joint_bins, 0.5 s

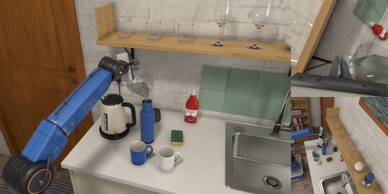R joints 15 0 70 14 40 58, 996 -223 1296, 94 -10 -32, -33 -29 -90, 10. Camera -63 -604 1751, 83 26 -50, 30 -95 -1

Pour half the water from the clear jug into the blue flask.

131 126 131 136 124 125 0
